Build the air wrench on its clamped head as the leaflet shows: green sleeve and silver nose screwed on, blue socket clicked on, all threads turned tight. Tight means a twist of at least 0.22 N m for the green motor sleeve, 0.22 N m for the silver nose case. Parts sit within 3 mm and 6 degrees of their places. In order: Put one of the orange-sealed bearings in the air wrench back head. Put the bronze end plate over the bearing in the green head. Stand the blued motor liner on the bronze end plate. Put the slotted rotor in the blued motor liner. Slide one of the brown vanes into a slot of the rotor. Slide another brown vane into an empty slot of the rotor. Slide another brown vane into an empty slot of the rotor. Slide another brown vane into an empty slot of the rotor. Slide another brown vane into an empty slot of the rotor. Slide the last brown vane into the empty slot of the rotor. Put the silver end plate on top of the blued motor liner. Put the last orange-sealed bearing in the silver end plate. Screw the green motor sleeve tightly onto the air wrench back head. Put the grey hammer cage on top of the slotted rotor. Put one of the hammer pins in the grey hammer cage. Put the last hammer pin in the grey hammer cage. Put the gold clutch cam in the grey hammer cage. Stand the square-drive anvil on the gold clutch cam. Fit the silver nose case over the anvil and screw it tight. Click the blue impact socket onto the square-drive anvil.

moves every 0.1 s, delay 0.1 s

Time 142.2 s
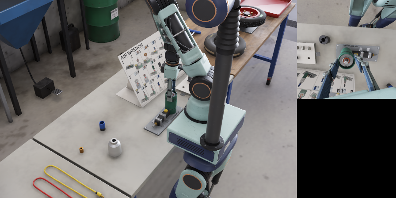C539 R526772591500600501466500406057e507629545

hold
hold
R500502500500501499513
hold
hold
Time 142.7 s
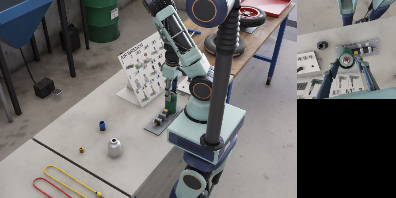C539 R526772591500600500450500414057e505630545

R500501500
R500500500501497500500
R500500500500486500500
R500500500500474500500e508496503
R500500500500461500500
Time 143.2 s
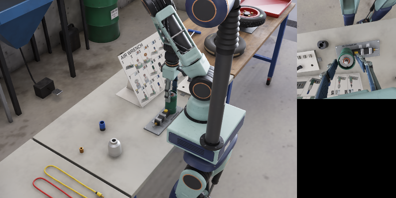C539 R526772591501600501457501410070e506630545

R500500500500451500500
R500500500500448500500
R500500500500447500500
R500500500499447500500
R500499500499447499500
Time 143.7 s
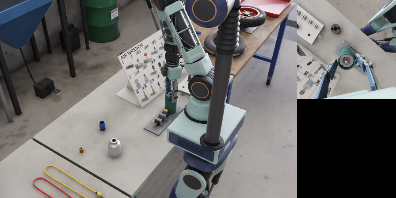C539 R526772591500600501542501409070e515626549

R500499501500447500500
R499500500500446500500
R500500500500448500500
R500500500500447500500
R500500500500447499500
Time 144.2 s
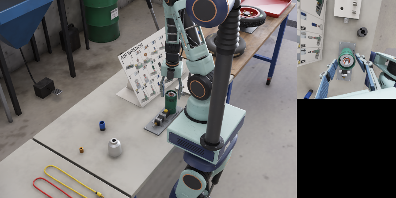C539 R526772592500600501599500486070e524623552

R500500500500448499500
R500500500500448500500
R500500500499447500500
R500500500499447500500
R500500500500448500500
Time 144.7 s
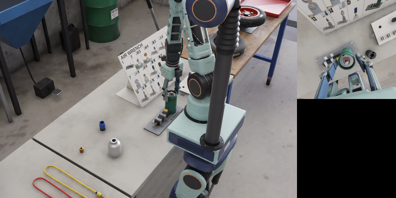C539 R526772591500600501565499576070e532622555

R500500500500448500500
R500500500500448499500
R500500500500447499500e509500503
R500500500500448500500
R500500500500448500500
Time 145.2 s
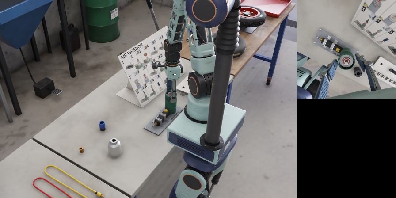C539 R526772592501600501471499596070e539622558

R501500500500449500500
R500500500500456500500
R500500500500466500500
R500500500500481500500
R500500500500494500500
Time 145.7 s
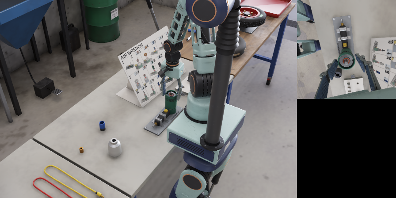C539 R526772592500600501409500541070e545622560

hold
hold
R500500500500501500460
R500500500500501500460
R500500500500500500460
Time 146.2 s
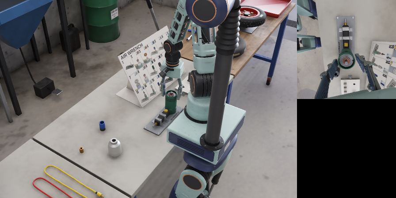C539 R526772592500600501407500536065e545622560

R500500500500500500460
R500500500500500500490
R500500500500500500490
R500500500500507500490
R500501500500520500500
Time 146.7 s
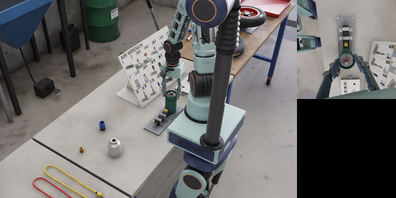C539 R526772592500600501407500537058e545622560

R500501500500534500500
R499501500500545500500
R499501500500551501500
R499501500500554501500
R499501500500553501500
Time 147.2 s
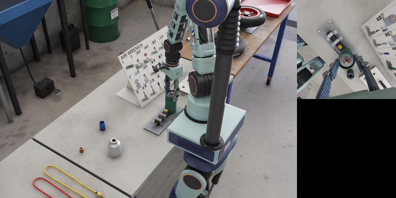C539 R526772591500600501457500590058e541622558

R499501500501554500500e483500494
R499501500501554500500
R499501500501554500500
R499501501501554500500
R499501501501553500500
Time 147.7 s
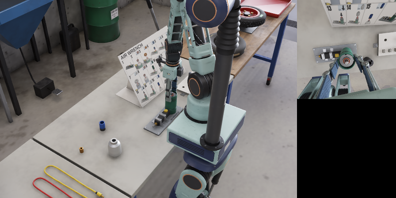C539 R526772591500600500553499585058e534622556

R499501501501554500500
R499501501501554500500
R499501501501553500500
R500501501501553500500
R500501501501553500500e482504493
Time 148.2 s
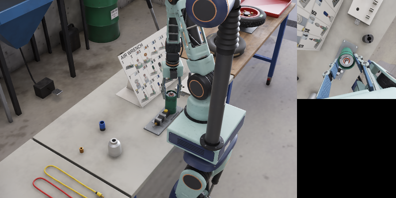C539 R526772591500600500600500502058e526623553

R500501501501554500500
R500501501501553500500
R500501501501554500500
R500501501501554500500
R500501501501554500500
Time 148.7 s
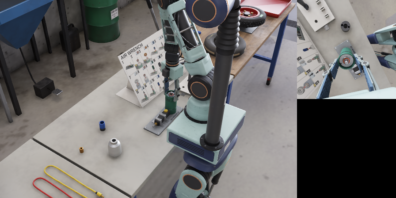C539 R526772591500600500556500417058e517625550

R500501501501554500500
R500501500501553500500
R500501500501549500500
R500501500501540500500
R500501500501527500500
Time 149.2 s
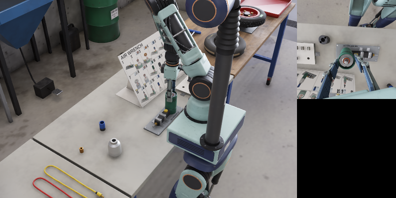C539 R526772591500600500465500406058e508629546

R500501500501512500500e492504496
hold
hold
R500501500501500499512
hold
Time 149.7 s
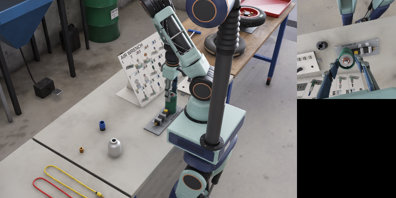C539 R526772591500600500449500414058e504631545

hold
hold
R500500500500497500500
R500500500500486500500
R500500500500473500500
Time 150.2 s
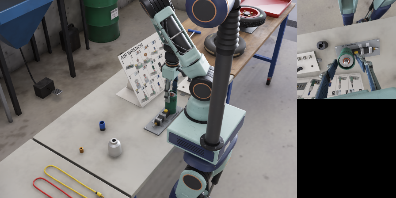C539 R526773591500600501453501412070e504631545

R501500500500460500500
R500500500499452500500
R500499500500448499500
R500499500500447499500
R500500499500447500500
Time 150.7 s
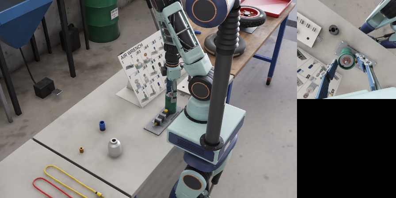C539 R526773591501600501533501406070e512627548

R500500500499447500500
R500500500500448500500
R500500500500448500500
R501500500500447500500
R500500501500447499500
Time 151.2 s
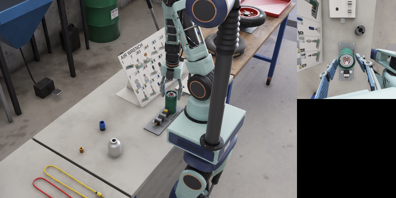C539 R526773591500600501597500476070e522624551

R500500500500447499500
R499500500499447500500
R500500500499447500500
R500500500500447500500
R500500500500447500500
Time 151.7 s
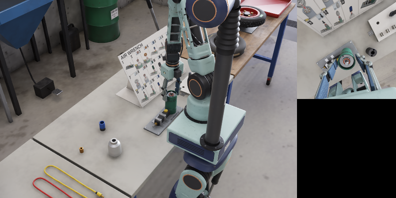C539 R526773592500600501572499569070e530623555

R500500500500448499500
R500500500500447499500
R500500500500447500500
R501500500500448500500
R500500500500448500500
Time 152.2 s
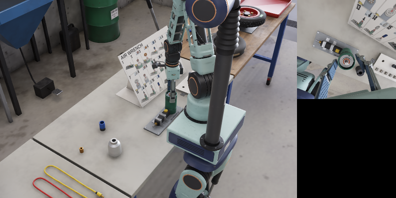C539 R526773592500600501482499598070e537622557

R500500500500447500500e510500504
R500500500500449499500
R500500500500455499500
R500500500499466500500
R500500500499482500500
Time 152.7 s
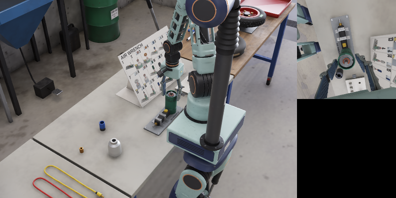C539 R526773592501600501414500551070e543622559

R500500500500494500500
hold
hold
R500500500500500500460
R500500500500500500460
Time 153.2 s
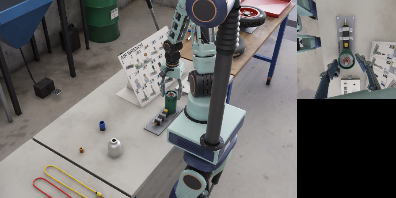C539 R526773591500600501407500536070e544623560

R500500500500500500460
R500500500500501500460
R500500500500500500490
R500500500500500500490
R500500500500502500490
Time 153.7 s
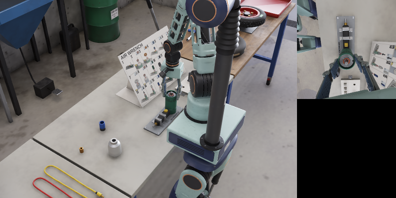C539 R526773591500600501407500536058e544623560

R500500500500514500500
R500500500500527500500
R500500500500540500500
R500500500501548501500
R500500500501552501500
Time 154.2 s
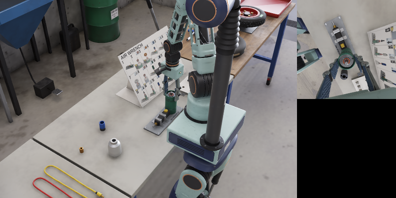C539 R526773591500600501433500574058e542622559

R499500500501553500500
R499500500501553500500
R499500500501553500500
R499500500501553501500
R499500500501552500500
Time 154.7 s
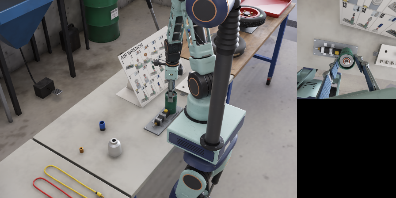C539 R526773591501600500526500597058e535622557

R499500500501553500500
R499500500501553500500
R499500500501553500500
R499500501501553500500
R499500501500552500500
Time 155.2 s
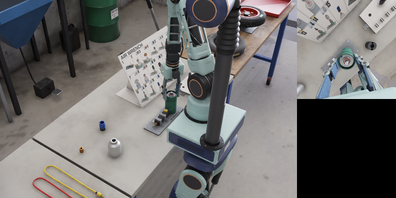C539 R526773591500600501595500531058e528623554

R499500501500553500500e481504493
R500500501501553500500
R500501501501553500500
R500501501501553500500
R500501501501552500500
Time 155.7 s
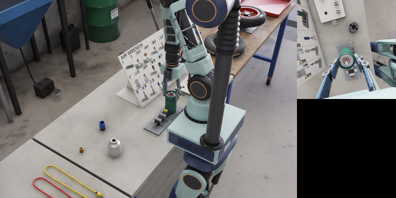C539 R526773591500600501577500436058e519625551

R500501500501552500500
R500501500501553500500
R500501500501554500500
R500501500501551500500
R500501500501544500500
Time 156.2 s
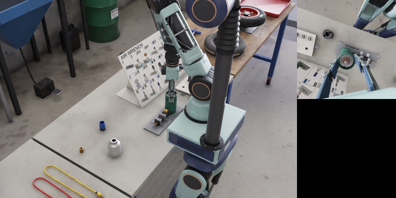C539 R526773591500600500488500401058e510628547

R500501500501534500500
R500500500501519500500
hold
hold
R500500500501500500512
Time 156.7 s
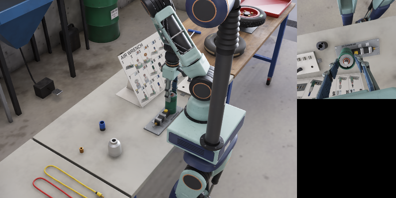C539 R526773591500600501450500414058e505631545

hold
hold
hold
R500501500500497499500
R500501500500486499500e500500501
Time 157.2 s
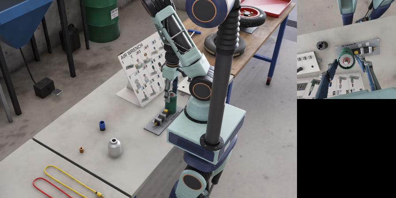C539 R526773591500600501450501413070e505630545

R500500500500473500500
R500499500499459500500
R500500500499449500500
R500500500500446500500
R500500500500445500500
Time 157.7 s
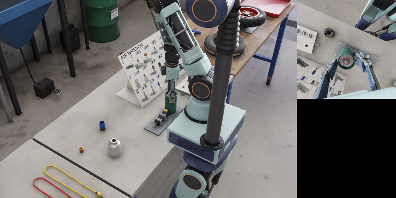C539 R526773591500600501516501401070e510628548

R500500500500445500500
R500500500500445500500
R501499500500445499500
R500499500500445499500
R500500500500446500500
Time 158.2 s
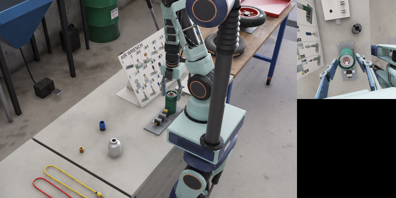C539 R526773592501600501593500463070e521624551

R500500500499445500500
R500500500499446500500
R500500500500445500500
R500500500500445500500
R500500500500445499500
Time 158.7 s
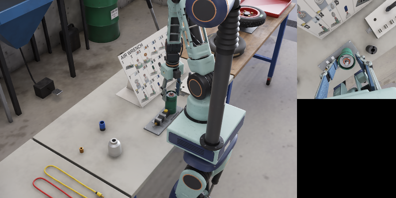C539 R526773591500600501579499562070e529623555

R500500500500446499500
R500500500500446500500
R500500500500445500500e512500504
R500500500500445500500
R500500500499445499500
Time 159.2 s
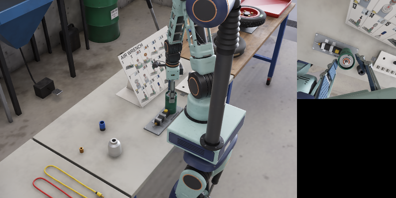C539 R526773592500600501488499599070e536622557

R501500500500447499500
R500500500500455500500
R500500499500465500500
R500500500500481500500
hold
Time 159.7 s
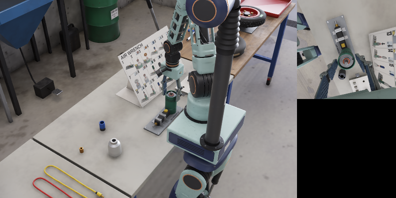C539 R526773591500600501419500558070e543622559

hold
hold
R500500500500500500460
R500500500500500500460
R500500500500500500460
R500500500500500500460
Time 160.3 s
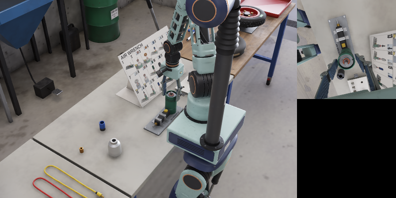C539 R526773592500600501418500557063e543622560

R500500500500500500490
R500500500500500500490
R500500500500507500490
R500500500500521500500
R500500500500535500500
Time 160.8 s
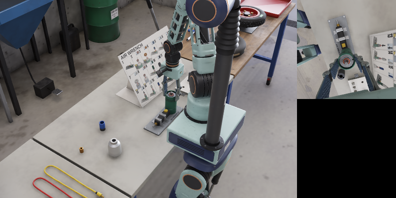C539 R526773591500600501420500560058e543622559

R500500500500546501500
R500500500500553501500
R500500500500555500500
R500500500500555500500
R500500500501554500500
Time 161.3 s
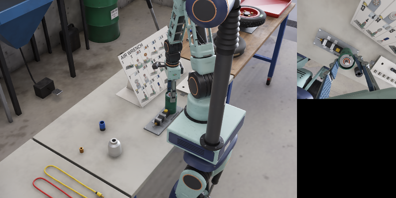C539 R526773591500600501493499600058e537622558

R500500500501555500500e482501494
R500501500501555500500
R500501500500554500500
R500501500500554500500
R500501500500555500500
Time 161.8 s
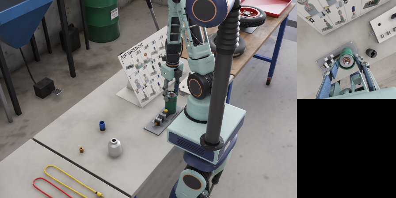C539 R526773591500600501582500557058e529623555

R500501500500555500500
R500501500501554500500
R500501500501555500500
R500501500500555500500
R500501500500554501500
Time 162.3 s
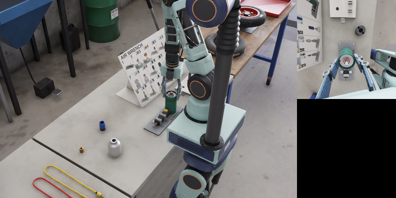C539 R526773591501600501591500458058e521624552

R500501500501555501500e480507492
R500501500501555500500
R500501500501555500500
R500501500501555500500
R500501500501551500500
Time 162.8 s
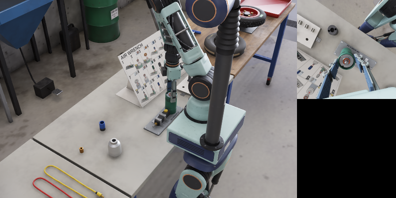C539 R526773591500600500512500401058e510628548

R500501500501542500500
R500501500500529500500
R500500500501515500500
R500500500
hold
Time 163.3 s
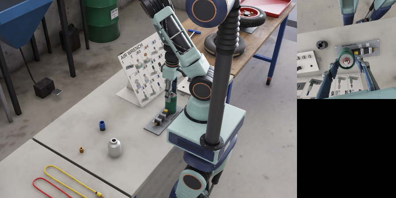C539 R526773592500600501451501413058e504631545

hold
R500500500500502499512
hold
hold
hold
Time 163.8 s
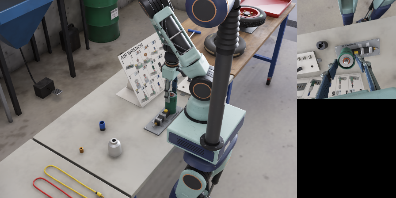C539 R526773592501600501450501413070e503632545

hold
hold
R501495499
R501489499
R500481500
R500477501
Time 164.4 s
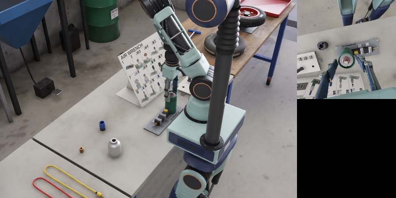C539 R526771591501600501450501414070e504630543

R502479502500499500500
R507486503500498500500
R517493507500494500500
R528499513500487500500
R536508517499476500500
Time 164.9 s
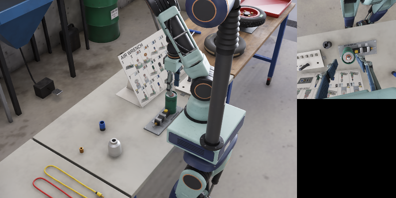C539 R529762593500600501453501412070e509626538

R539517519499468500500
R539525520500464500500
R535529519500464500500
R528530515501471500500
R521529511501480500500
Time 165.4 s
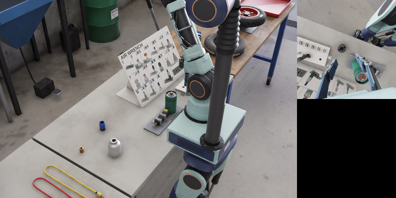C539 R549772603500600500508500400070e521630562

R512522506501490500500
R505514503501496500500
R501507501
hold
hold
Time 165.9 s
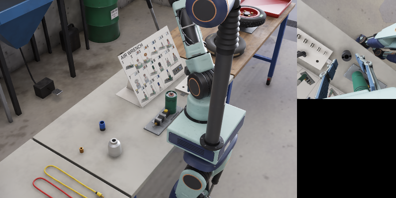C539 R555783606500600500528500404070e528635574

hold
hold
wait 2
R500505499500500499495
R501512499
R501519499
